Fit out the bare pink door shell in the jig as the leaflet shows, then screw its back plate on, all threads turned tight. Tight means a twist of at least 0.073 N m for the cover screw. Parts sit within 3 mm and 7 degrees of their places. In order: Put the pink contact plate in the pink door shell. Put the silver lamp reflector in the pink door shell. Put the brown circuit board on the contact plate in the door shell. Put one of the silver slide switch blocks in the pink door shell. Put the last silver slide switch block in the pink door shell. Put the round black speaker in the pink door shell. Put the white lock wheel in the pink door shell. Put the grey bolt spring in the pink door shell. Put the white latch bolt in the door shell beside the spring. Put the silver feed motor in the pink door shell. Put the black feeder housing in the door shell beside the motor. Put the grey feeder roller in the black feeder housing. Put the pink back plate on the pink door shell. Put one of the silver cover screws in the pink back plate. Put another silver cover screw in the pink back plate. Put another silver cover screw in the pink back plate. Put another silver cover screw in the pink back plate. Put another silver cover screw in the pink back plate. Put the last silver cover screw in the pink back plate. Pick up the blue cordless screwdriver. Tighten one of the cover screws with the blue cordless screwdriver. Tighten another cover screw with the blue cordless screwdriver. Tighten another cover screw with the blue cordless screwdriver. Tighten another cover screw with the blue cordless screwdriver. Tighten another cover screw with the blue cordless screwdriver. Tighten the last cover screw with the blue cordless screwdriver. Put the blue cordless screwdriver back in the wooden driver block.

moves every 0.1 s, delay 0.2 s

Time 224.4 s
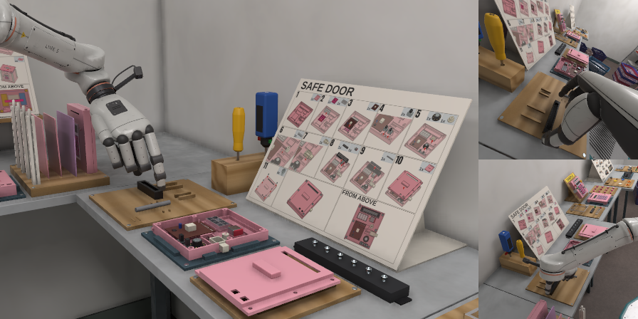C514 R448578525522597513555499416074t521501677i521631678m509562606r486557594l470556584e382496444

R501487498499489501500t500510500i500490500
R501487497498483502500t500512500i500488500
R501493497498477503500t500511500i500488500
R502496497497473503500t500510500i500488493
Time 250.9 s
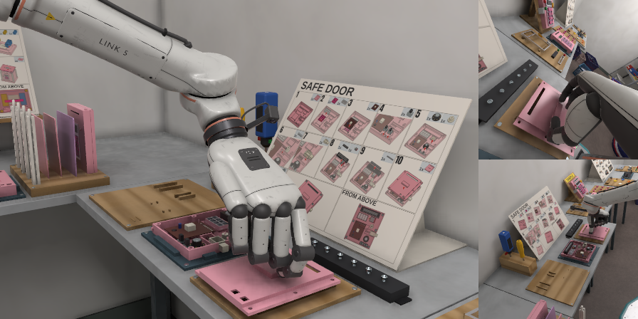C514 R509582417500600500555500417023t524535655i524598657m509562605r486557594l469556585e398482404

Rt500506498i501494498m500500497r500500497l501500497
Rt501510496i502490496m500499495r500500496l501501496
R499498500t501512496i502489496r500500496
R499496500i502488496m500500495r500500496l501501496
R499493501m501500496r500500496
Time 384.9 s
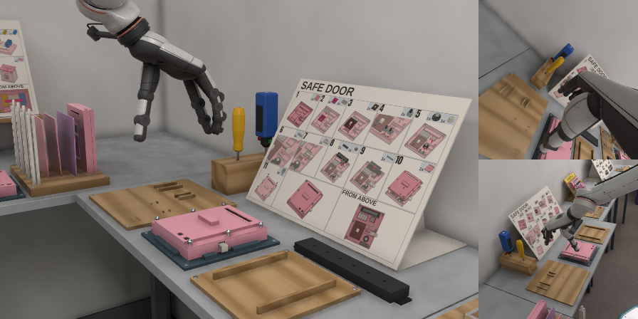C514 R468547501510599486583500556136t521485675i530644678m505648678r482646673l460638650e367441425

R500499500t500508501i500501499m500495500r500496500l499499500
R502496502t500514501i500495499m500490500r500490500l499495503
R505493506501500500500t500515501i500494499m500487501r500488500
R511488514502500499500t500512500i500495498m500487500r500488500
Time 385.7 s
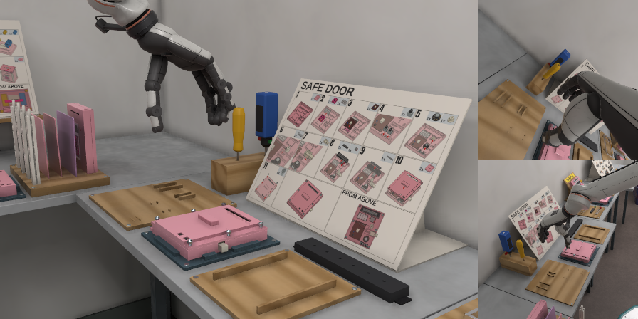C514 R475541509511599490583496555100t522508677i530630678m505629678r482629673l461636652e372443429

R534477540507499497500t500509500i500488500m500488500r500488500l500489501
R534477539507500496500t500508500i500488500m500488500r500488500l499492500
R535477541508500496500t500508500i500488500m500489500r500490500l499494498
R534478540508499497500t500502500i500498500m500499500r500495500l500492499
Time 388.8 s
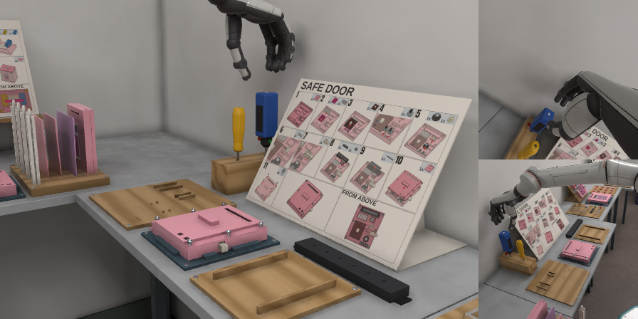C514 R511520551519597512581478555053t521529677i529604678m506604678r482605673l461608655e398460453

R508513503
R508520503
R507527502
R504530501
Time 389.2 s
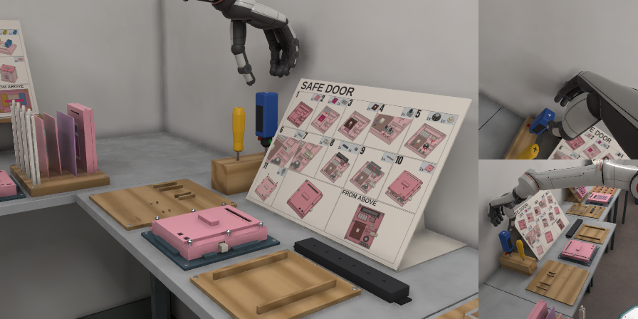C514 R515526553518598512581478555053t521529677i529604678m506604678r482605673l461608655e402464455

R501533499
R499529499
R499522499
R499512499
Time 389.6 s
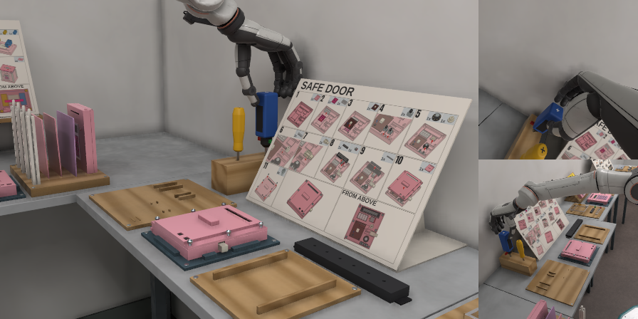C514 R516540554518598512581478555053t521529677i529604678m506604678r482605673l461608655e404467457

R499506499
hold
hold
hold
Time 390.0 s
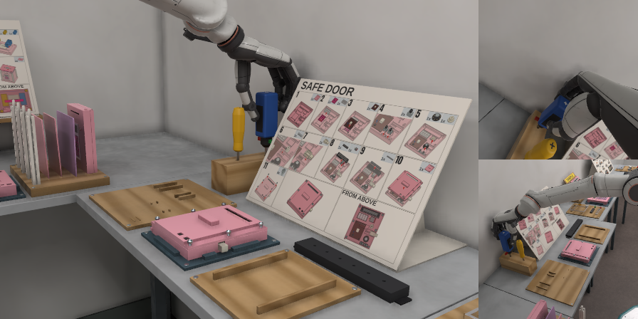C514 R516545554519597512580478555053t521529677i529604678m506604678r482605673l461608655e404467457

Rt500505500i500496500m500495500r500495500l500495500
hold
Rt500505500i500496500m500495500r500495500l500495500
Rt500504500i500496500m500495500r500495500l500495500
Rt500504500i500496500m500495500r500495500l500495500
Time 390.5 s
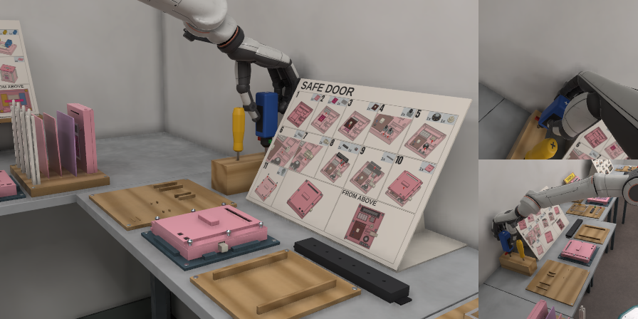C514 R516544554519597512581478555044t522534677i529600678m506599678r482599673l461602655e404467457

R499499499t500499500i500496500m500499500r500495500l500495500
Rt500501500i500501500r500496500l500496500
Rt501513497i500496499m500497499
Rt502526493i500490497m500494498
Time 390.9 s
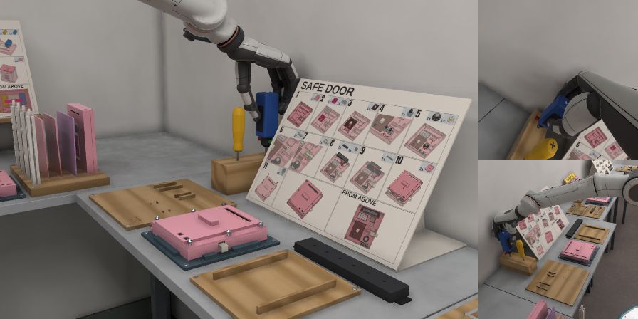C514 R516544554519597512581478555042t522533677i529597678m506596678r482593673l461596655e404467457

Rt502533490i500484496m500490497
R499497499t502530491
R499495499i499483495r500499500l500499500
R499489499m501489496
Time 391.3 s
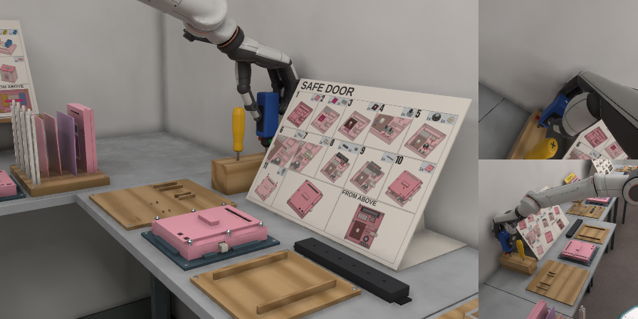C514 R516545554518598512581478555037t522538676i530597678m505597678r482592673l461595655e404467457

R499480499i499483496
R499470499
R499463499
R499462497
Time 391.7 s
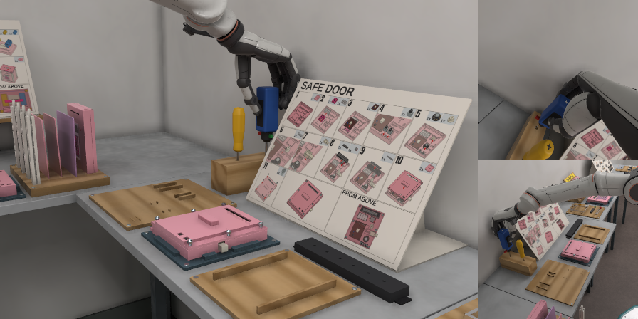C514 R516538554519597512581478555037t522538676i529596678m506596678r482591673l460594655e403466456

R497464492
R493474480500501500500
R488485465500502500500
R485494453500503500500
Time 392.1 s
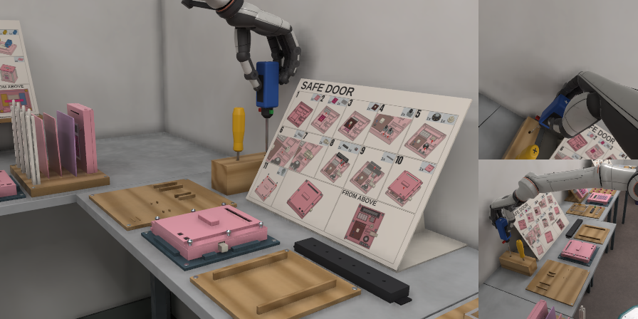C514 R514523548519597512581477554037t522538676i529596678m506596678r482591673l460594655e400462452

R482500446500503500500
R480503442500503501500
R480503443499503501500
R481503443499503501500
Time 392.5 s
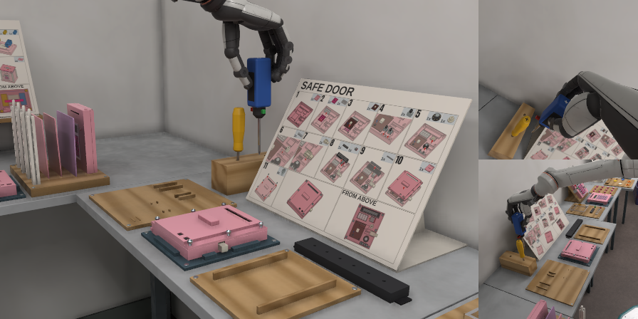C514 R507524524520597513583476550037t522538676i529596678m506596678r482591673l460594655e388449438

R481504442499503502500
R481504442499503502500
R481503444499503501500
R480504441498503501500
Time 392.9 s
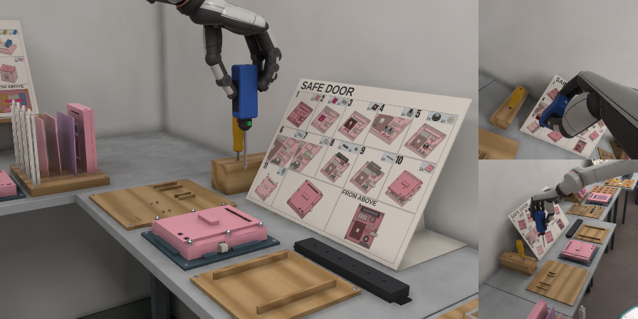C514 R498526499521597512586476546037t522538676i529596678m506596678r482591673l460594655e374443425

R480504442498503501500
R481504442499504501500
R481504442499504501500
R482504443498503502500
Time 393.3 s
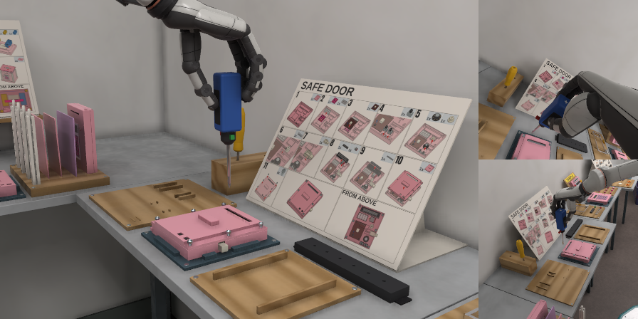C514 R490528474522597511588476541037t522538676i529596678m506596678r482591673l460594655e359440416

R482504443498503502500
R483505445499503501500
R484507450499502501500
R488508462499502501500
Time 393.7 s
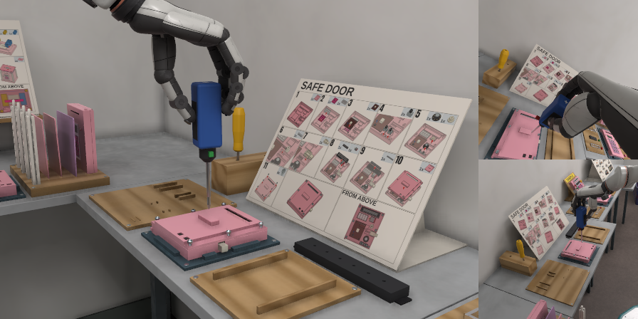C514 R483530453522597510590476538037t522538676i529596678m506596678r482591673l460594655e346441413

R493507478
R497505490
hold
R500500499
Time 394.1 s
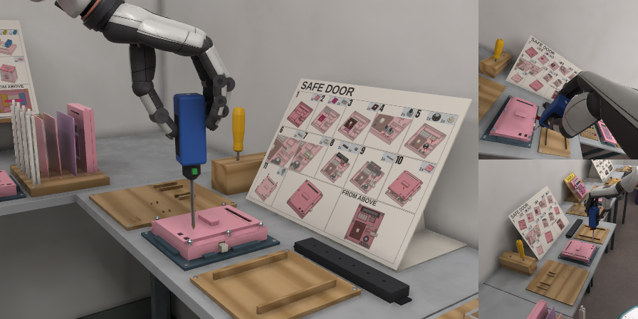C514 R479533441521597509590477536037t522538676i529596678m506596678r482591673l460594655e341441414

hold
R500499500499500500500
hold
hold
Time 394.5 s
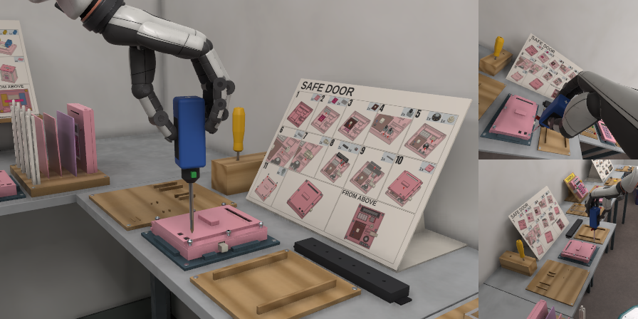C514 R479534441521597508590477537037t522538676i529596678m506596678r482591673l460594655e342441414

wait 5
R500500501
hold
hold
hold
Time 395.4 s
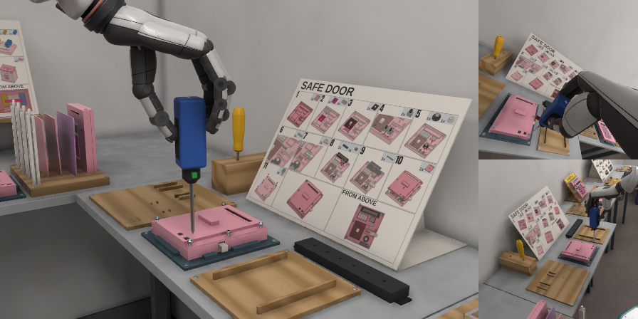C514 R479534441521597508590478536037t522538676i529596678m506596678r482591673l460594655e342441414

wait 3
R499500500
R497502500
R496503500
R497502500
R498503500
R499503500
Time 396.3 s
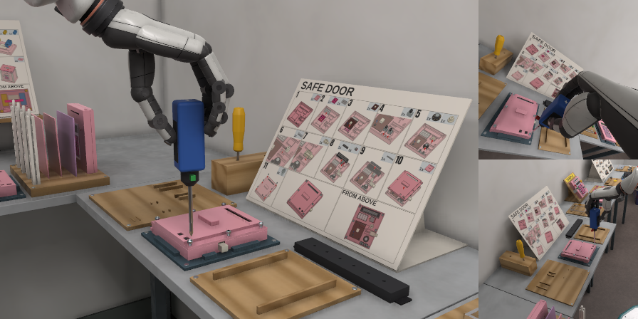C514 R478535441521597508590477536037t522538676i529596678m506596678r482591673l460594655e342441414

R499502500
R499501500
R499501500
R500501501
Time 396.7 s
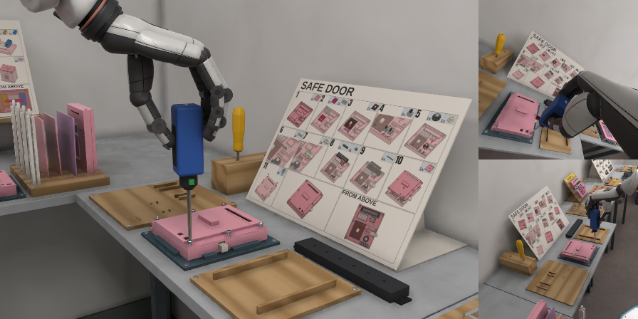C514 R478537441521597508590478537037t522538676i529596678m506596678r482591673l460594655e342441414

R500501500
R499499500
hold
hold
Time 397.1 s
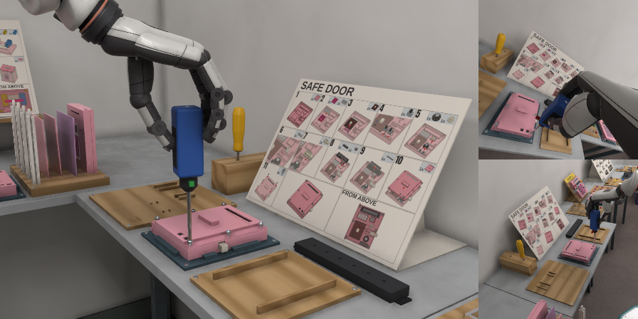C514 R478537441521597508590477536037t522538676i529596678m506596678r482591673l460594655e342441414

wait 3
R500499500
R500501500
R500503500
R499505500500501500500
R499505500
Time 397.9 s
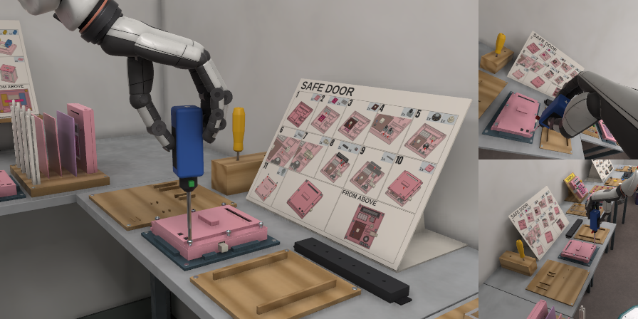C514 R478537441521597508590477536037t522538676i529596678m506596678r482591673l460594655e342441414

R499506501
hold
Rt501529492i500482495m500490497
R499506501500501501500
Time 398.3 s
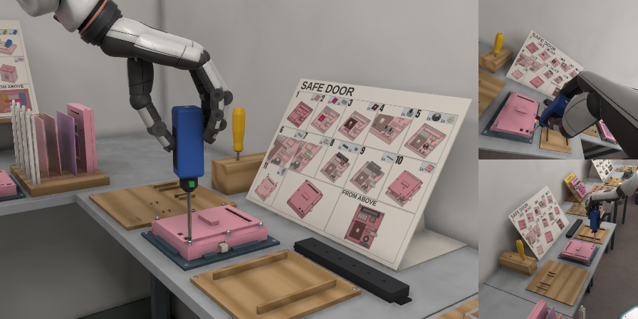C514 R478538441522597508591477536037t522538676i529597678m506597678r482591673l460594655e342441414

hold
hold
R498506501
hold
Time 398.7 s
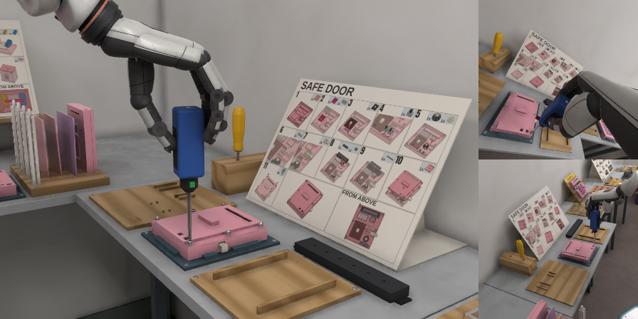C514 R478538441521597508591477535037t521538676i530596678m505597678r482591673l460594655e343441414

R499506501500501500500
hold
hold
hold
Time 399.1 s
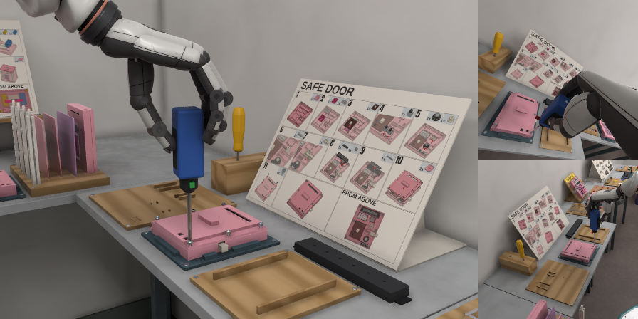C514 R478538441522597508591477534037t521538676i530596678m505597678r482591673l460594655e342441414

hold
R498506501
R498506501500501500500t503529492
hold
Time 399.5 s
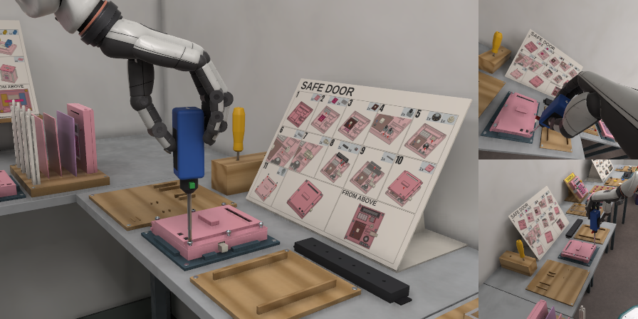C514 R478538441521597508591477534037t521538676i530596678m505597678r482591673l460594655e342441414

hold
R499506501
hold
R499506502500501501500
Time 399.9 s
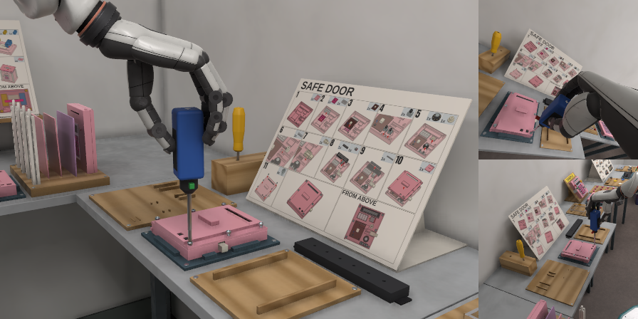C514 R478538441522597508592477533037t521538676i530596678m505597678r482591673l460594655e342441414

hold
hold
R498507501
hold
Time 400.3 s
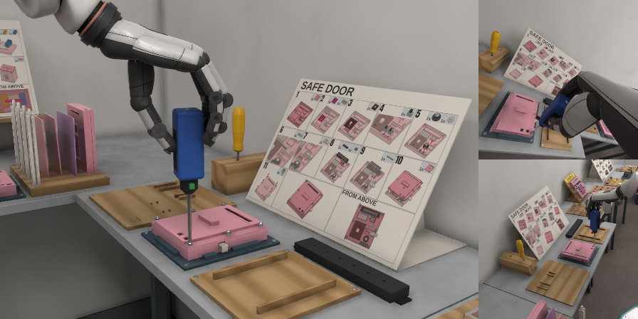C514 R478538441521597508592477532037t521538676i530596678m505597678r482591673l460594655e342441414

R498506501500501500500
Rt504529492m500489497
hold
R499506502
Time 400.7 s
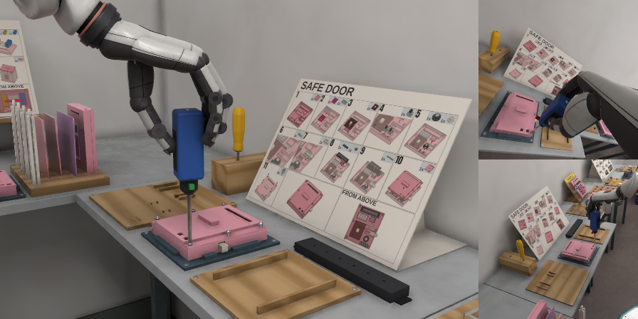C514 R478539441522597508592477531037t521538676i530596678m505597678r482591673l460594655e342441414

hold
hold
R499506501500501500500
hold
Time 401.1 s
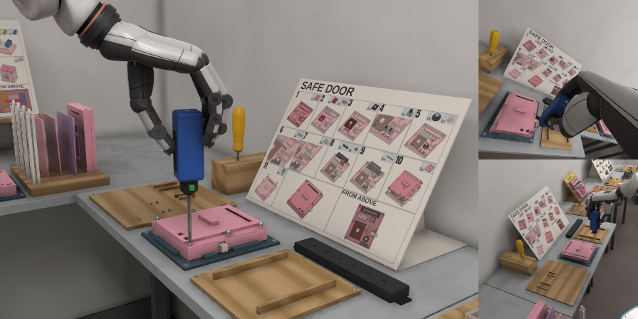C514 R478539441522597508592477531037t521538676i530596678m505597678r482591673l460594655e342441414

R500499501500500500500
hold
Rt508529491m501487495
Rt511530491i499485495
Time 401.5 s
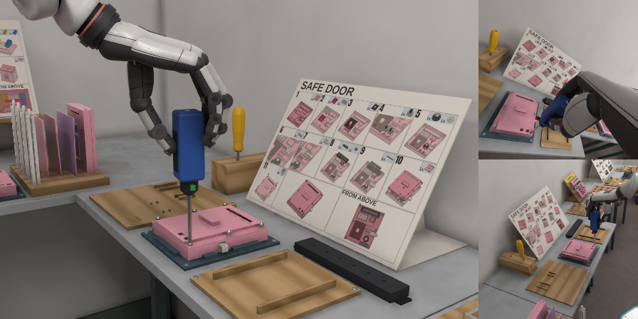C514 R478539441522597507592477532037t517538676i530595678m505598679r482591673l460594655e342441414

Rt514530491
hold
hold
R500500499500497500500
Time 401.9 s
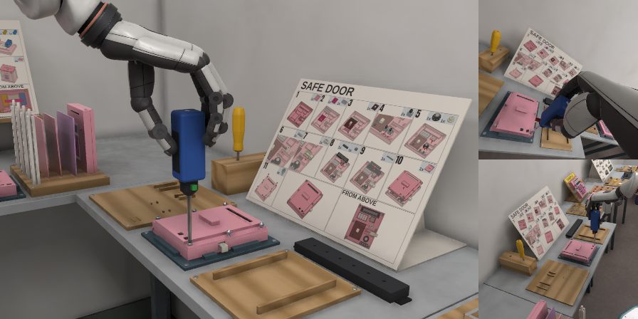C514 R478539441522597507592477532037t516537676i530594677m507598678r482591673l460594655e342441414

R499500499500492500500
R499500500501489499500
R500499500501488499500
R500499500501492499500
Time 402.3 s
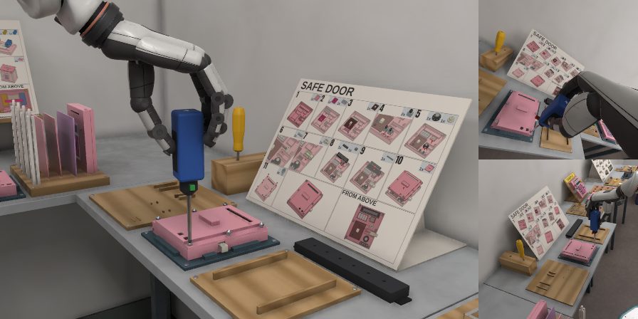C514 R478539440520598509589478540037t523538676i530596677m506596678r482591673l460594655e344441415

R500499500501497500500t503529491i499482495m500491497
hold
hold
R500498501501499499500
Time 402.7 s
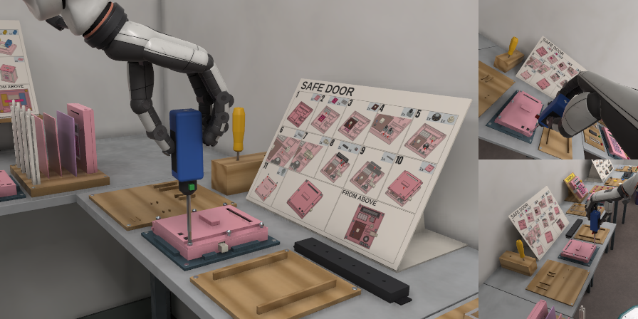C514 R478539440519597511584478549037t526538676i530597677m506595677r482591673l460594655e347441415

R500497501500497499500t501529491
R500496500500494499500
R500496499501491500500
R500498499501490500500
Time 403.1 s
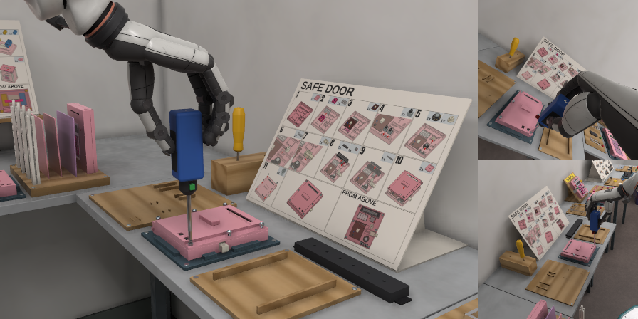C514 R478538441520597512581477553037t526538676i530597677m506595677r482591673l460594655e348441415

R500499499501491500500t500529491
R499497500500495500500
R499497500
hold
